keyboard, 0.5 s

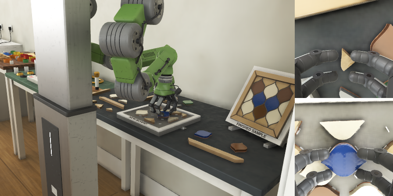R 84 428 1183, -1 100 0, -73 0 -69, 38, tips 19 -28 131, 18 27 131, -18 26 131, -18 -27 131. L 106 449 1465, -1 100 0, 88 1 48, 16, tips 18 17 131, 18 -16 130, -18 -16 130, -18 16 130. Base. Camera 463, 1 29 96, 100 -3 0

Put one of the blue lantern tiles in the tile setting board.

R> d1 f7 q1 x15 L> f8 x1
